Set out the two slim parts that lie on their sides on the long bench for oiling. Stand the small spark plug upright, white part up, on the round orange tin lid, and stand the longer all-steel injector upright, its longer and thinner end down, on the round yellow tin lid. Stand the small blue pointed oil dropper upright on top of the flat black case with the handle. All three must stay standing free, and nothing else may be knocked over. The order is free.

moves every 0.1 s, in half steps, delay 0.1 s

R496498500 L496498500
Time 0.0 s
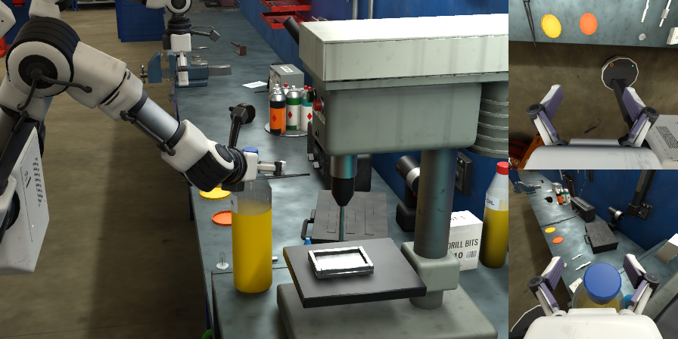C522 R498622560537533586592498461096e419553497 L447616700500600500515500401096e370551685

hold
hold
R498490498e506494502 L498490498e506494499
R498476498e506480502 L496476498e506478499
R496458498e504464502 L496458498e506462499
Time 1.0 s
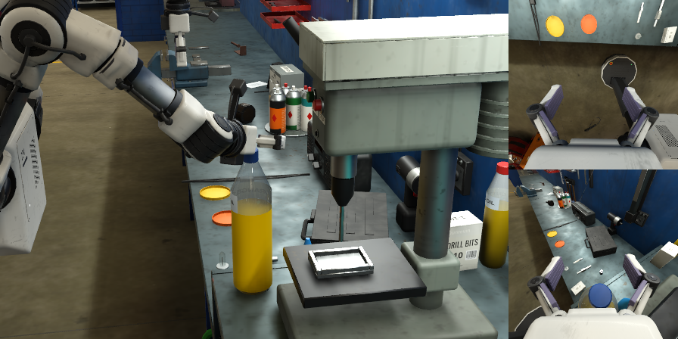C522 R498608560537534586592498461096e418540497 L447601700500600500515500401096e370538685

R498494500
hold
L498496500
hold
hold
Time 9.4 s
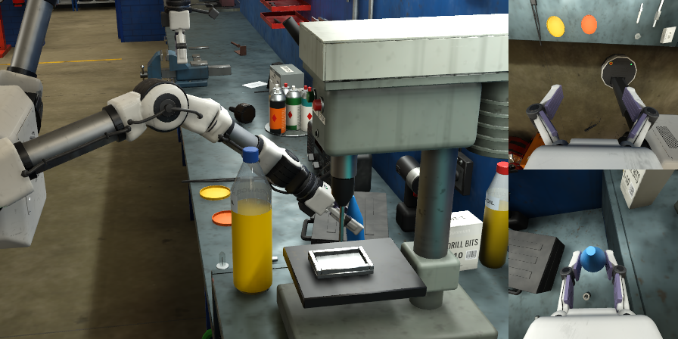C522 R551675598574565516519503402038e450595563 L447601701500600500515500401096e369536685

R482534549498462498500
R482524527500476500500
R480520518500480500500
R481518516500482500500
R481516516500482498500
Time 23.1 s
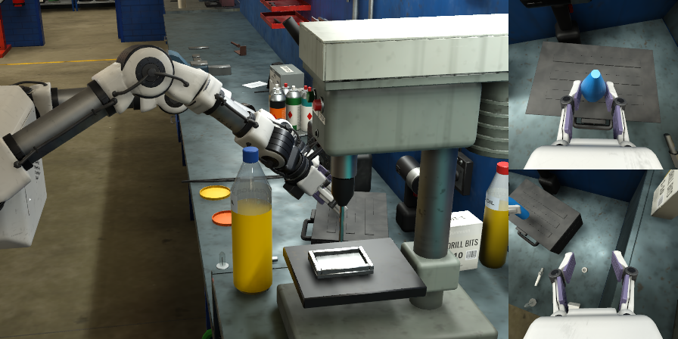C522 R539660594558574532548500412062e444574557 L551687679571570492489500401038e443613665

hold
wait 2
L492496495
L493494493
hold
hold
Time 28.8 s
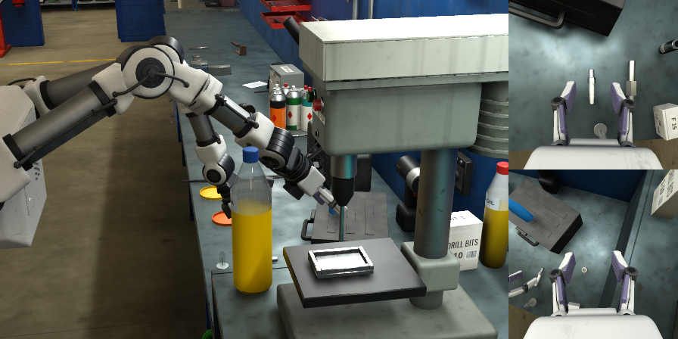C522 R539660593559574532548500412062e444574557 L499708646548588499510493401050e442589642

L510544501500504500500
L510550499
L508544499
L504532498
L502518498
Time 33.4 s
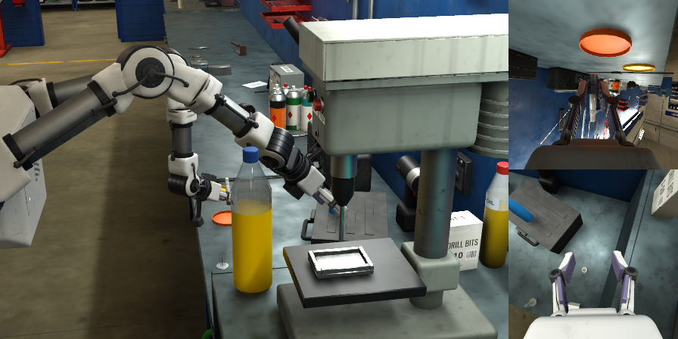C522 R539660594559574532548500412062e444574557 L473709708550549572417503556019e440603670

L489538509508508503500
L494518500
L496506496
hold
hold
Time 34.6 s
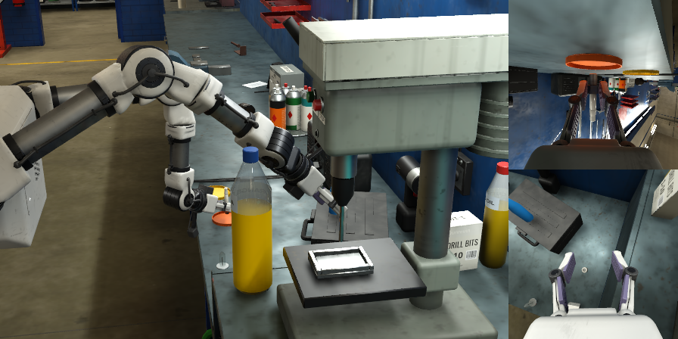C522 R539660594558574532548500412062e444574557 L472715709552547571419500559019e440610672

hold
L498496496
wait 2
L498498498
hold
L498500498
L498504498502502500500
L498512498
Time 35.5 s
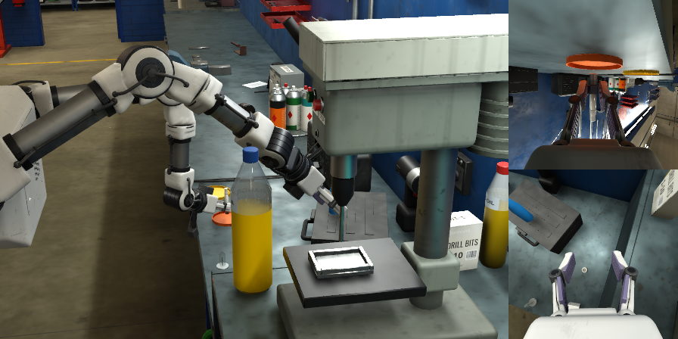C522 R539660594558574532548500412062e444574557 L472715709552547571419500559019e441611671

L498520498504502502500
L498522498
L498518498
L498510498
hold
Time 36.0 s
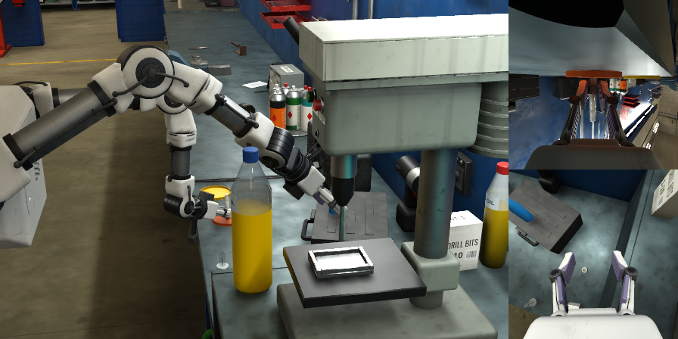C522 R539660594558574532548500412062e444574557 L472720709552546572420498560019e441616670

hold
hold
L496504498498500502535
hold
hold
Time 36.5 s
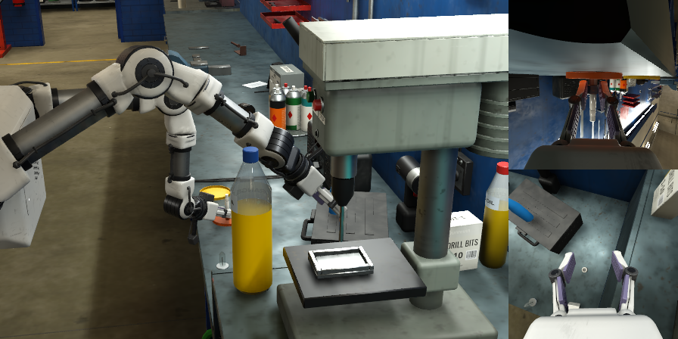C522 R539660593558574532548500412062e445574557 L472721709552546572420498560031e441617670

hold
hold
hold
hold
L491492489
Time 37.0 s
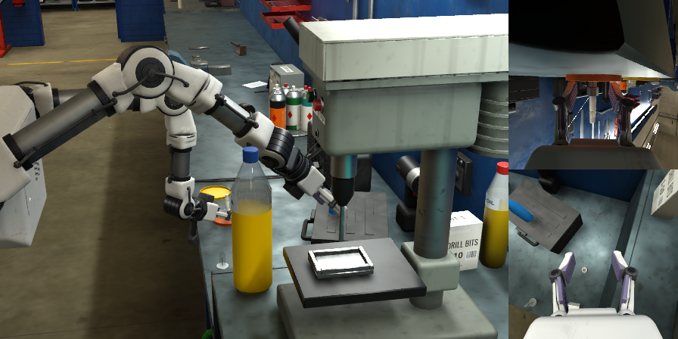C522 R539660593559574532548500412062e444574557 L472721709552547571420498560054e441616670

L482486474
L466472451
L452460430
L457446414508502519500
L472440407519502542500
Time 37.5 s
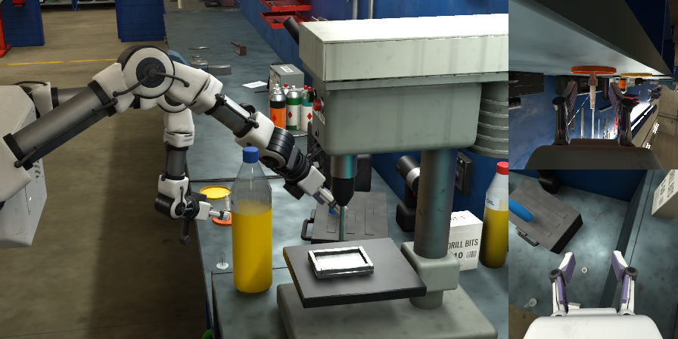C522 R539660594558575532548500412062e444574557 L464715698552547571420497560054e444609658

L496444409521504558500
L515458415515502563500
L527468422501502560500
L533474422483502555500
L537478423466504543500
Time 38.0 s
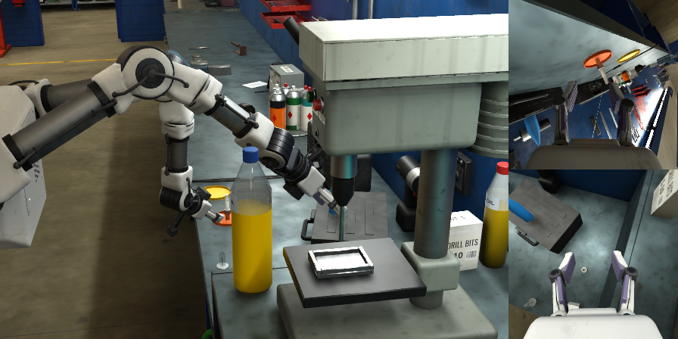C522 R539660593558575532548500412062e444574557 L466703676528560575435454561054e442591627

L541482419451508534500
L547486418442514521500
L553488416437520509500
L559490421440526497500
L561492423443530487500
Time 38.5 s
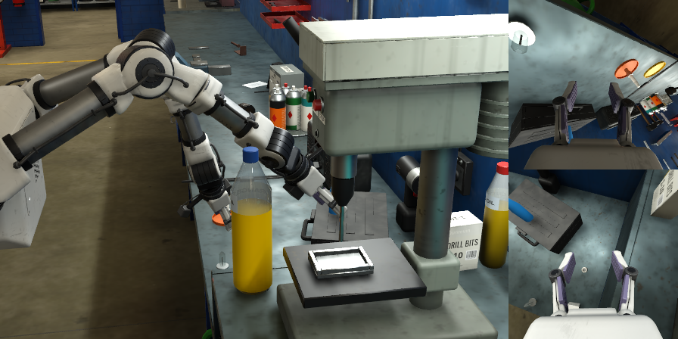C522 R539660593558574532548500412062e444574557 L477700656518590540453473584054e436577627

L550494436457528484500
L531494460475518486500
L516498475487512491500
L510500481491510491500
L509502483493508491500
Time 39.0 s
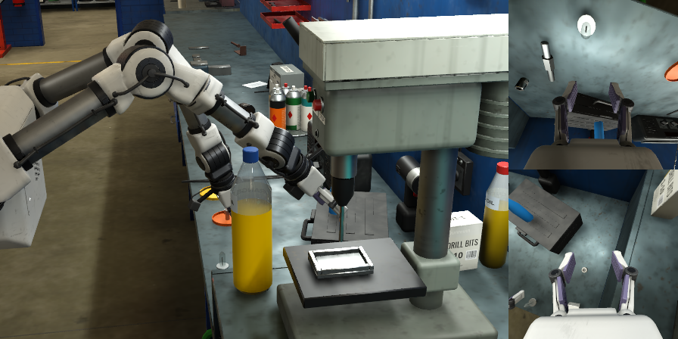C522 R539660593558574532548500412062e444574557 L487699643532594511467499595054e436576630

L509502485493508491500
L517506469493514483500
L535514445494524471500
L546524428499530466500
L542534427502526470500
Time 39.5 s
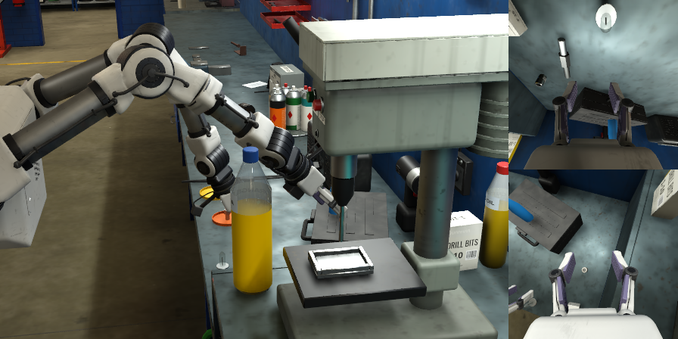C522 R539660594559574532548500412062e444574557 L495701632548588500484509598054e438581625

L527538440504516478500
L515532459501508486500
L504520478
L499510492
hold
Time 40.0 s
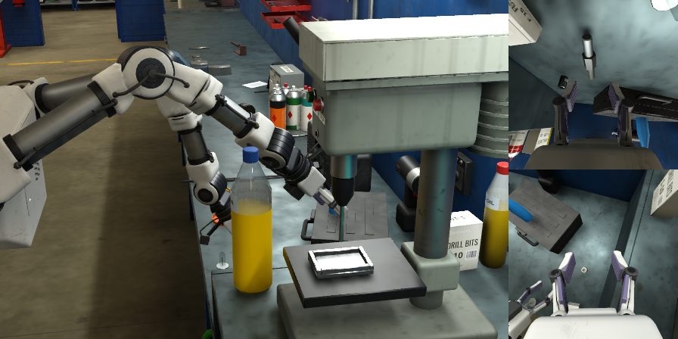C522 R539660593558574532548500412062e444574557 L500709623557582497493508599054e440590619

L498500498
hold
hold
hold
hold
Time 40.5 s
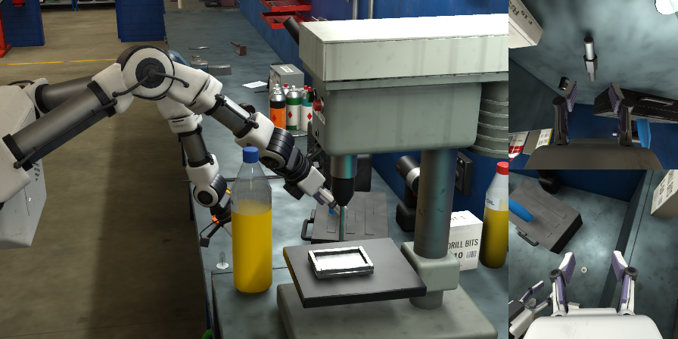C522 R539660593558574532548500412062e444574557 L500709623557582497493509599054e440590619

hold
hold
L498498502
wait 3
L498506500
L498516498
L502530494
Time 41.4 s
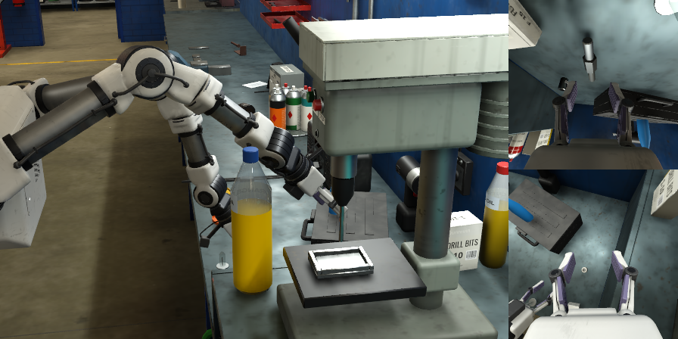C522 R539660593558574532548500412062e444574557 L500711623557582497493509599054e441592620

L505540492
L503542492
L501536492
L501526492
L499516494
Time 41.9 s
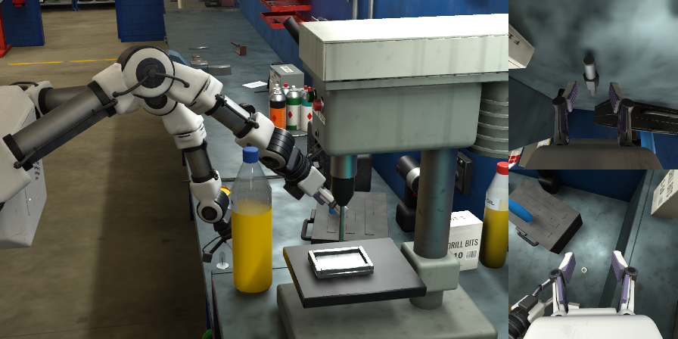C522 R539660593558574532548500412062e444574557 L501721621557582497493509599054e443601621

L498506498
L498502500
L498500500
hold
hold
L498498500500500500460
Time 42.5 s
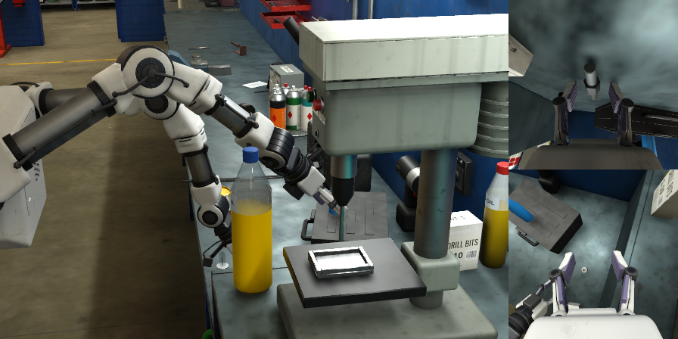C522 R539660593558574532548500412062e444574557 L501722621557582497493509599054e443603621

L498498500500498500460
L498498500500498500460
L498498500500500500472
hold
hold
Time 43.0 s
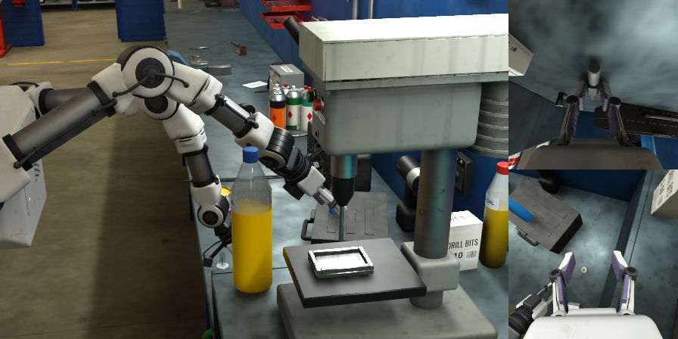C522 R539660593558574532548500412062e444574557 L501722621557582497492509599025e443603621

L498496500
L498482504
L495464510
L494434524
L493414542496492498500
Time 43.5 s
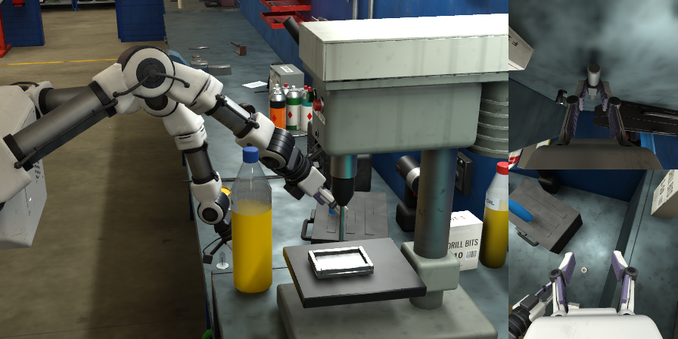C522 R539660593558575532548500412062e444574557 L501717622557582497492509599025e442596621

L490412571484470497500
L488424597472448496500
L487438609462436493500
L485448609459430491500
L481454603459430491500
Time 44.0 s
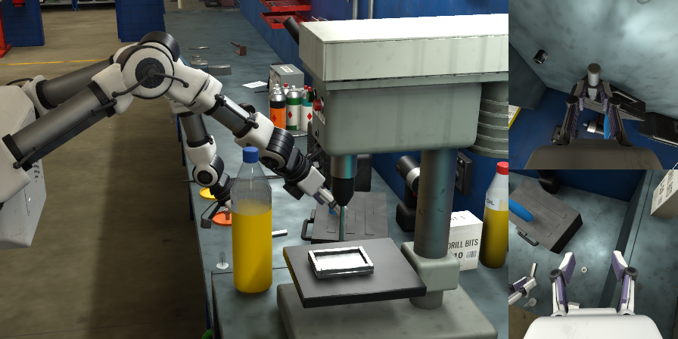C522 R539660593558574532548500412062e444574557 L498697647561579502453534582025e438579640

L480458599457430488500
L476462594457430486500
L476464594457428486500
L474468592455430484500
L474472590455432484500
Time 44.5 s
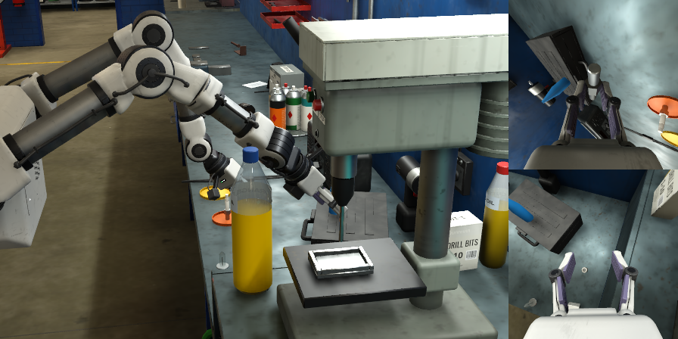C522 R539660593558574532548500412062e444574557 L494689669565575509426560529025e431572665

L473476588455432482500
L473478588455430480500
L473484586458432478500
L473486588458432478500
L470490590458432476500
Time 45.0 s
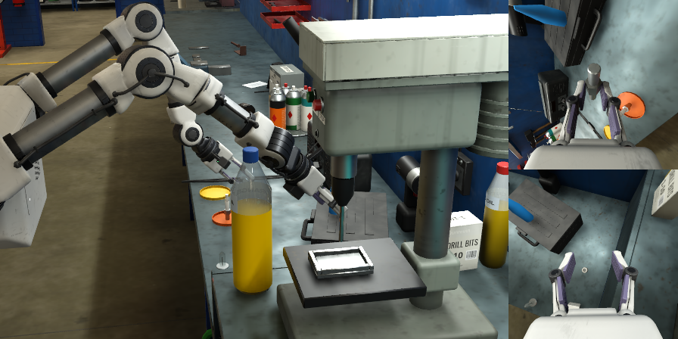C522 R539660594558574532548500412062e444574557 L487684692569570520441570459025e420572687

L468492590458432474500
L466496592458432474500
L466500595460432473500
L464504599462432471500
L459508601464430469500
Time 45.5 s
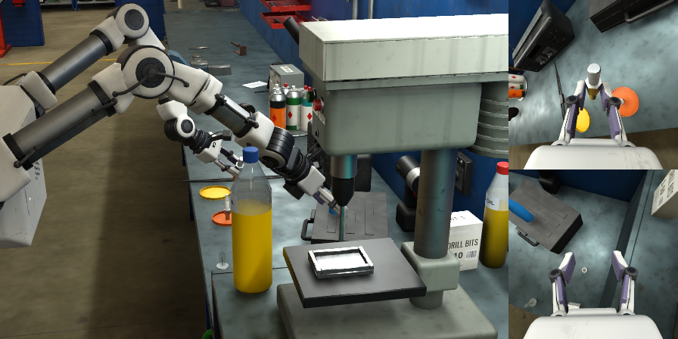C522 R539660594558574532548500412062e445574557 L479684716568565535494552415025e407578706

L457512603466430469500
L451520604469430467500
L447528606473430466500
L443538608475430464500
L448550594481438468500
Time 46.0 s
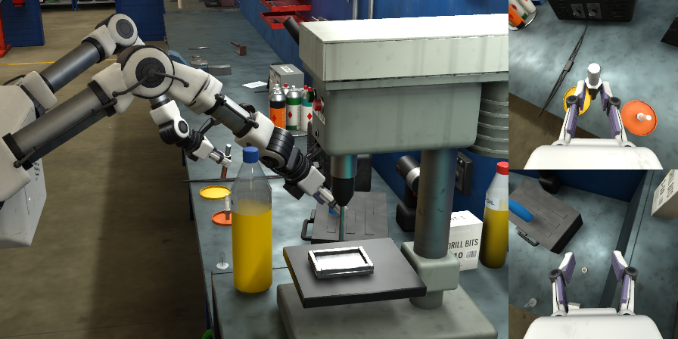C522 R539660594558574532548500412062e445574557 L467691746557559557563514423025e398589717

L453560576488450475500
L468552547493468483500
L484536519497486492500
L492520503
L494508498
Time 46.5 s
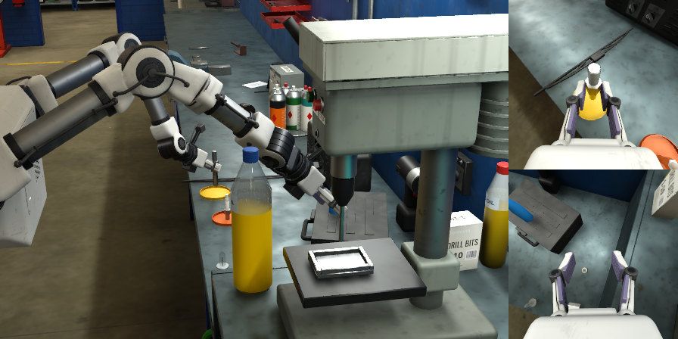C522 R539660594558575532548500412062e445574557 L461703758549557566580500440025e403599717

L496500498
hold
hold
hold
hold
hold
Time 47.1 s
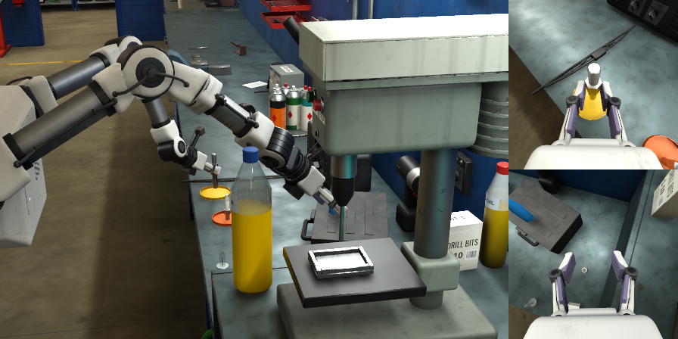C522 R539660594558574532548500412062e445574557 L460704758549557566580500440025e403600717

hold
L496494496
hold
L498494496502498498500
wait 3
L496502498
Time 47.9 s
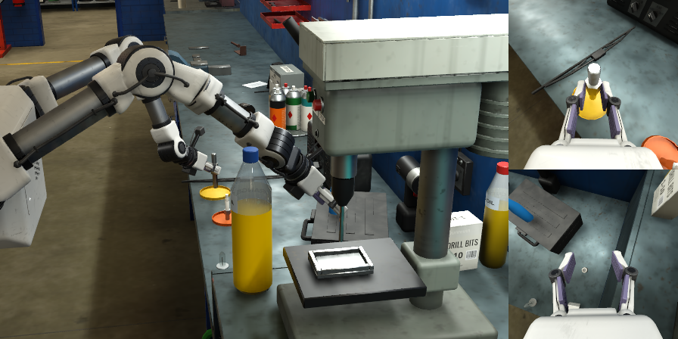C522 R539660594558575532548500412062e445574557 L461704757549556567581500441025e404600716

L496508498502502500500
L498518498
L498522496502502502500
L498520496
L498510496
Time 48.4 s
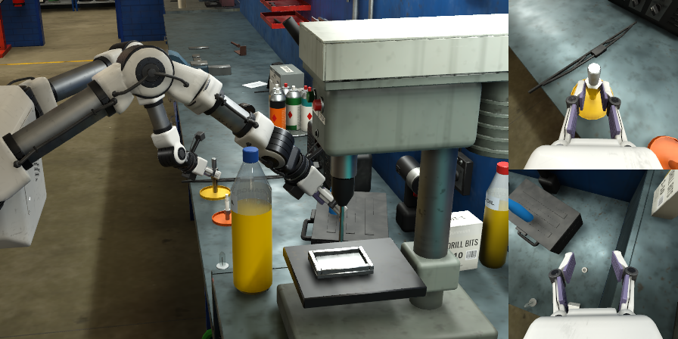C522 R539660594558575532548500412062e445574557 L461709757549556567580502440025e407604715

L496504498
hold
hold
hold
L498500498500500500530
hold
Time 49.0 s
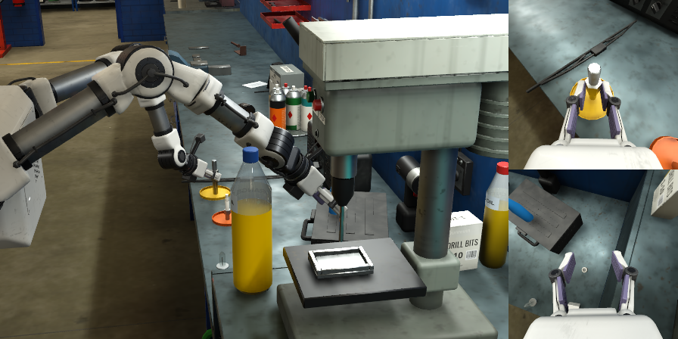C522 R539660594558574532548500412062e445574557 L460710757549555567580501440027e408605715

hold
hold
L496494496
L489490487
L482486476
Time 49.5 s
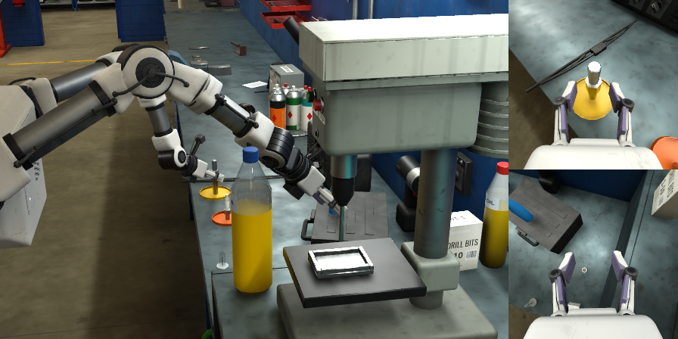C522 R539660594558574532548500412062e445574557 L460710757549555567580501440055e408604715

L469474459
L460460447
L455442438
L455428440
L467420457
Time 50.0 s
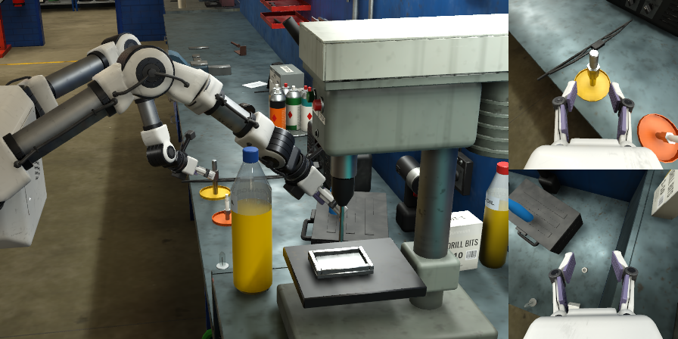C522 R539660594558575532548500412062e445574557 L451700745549556567580501440055e396595720

L480418476
L491432489
L496454496
L500476498
hold
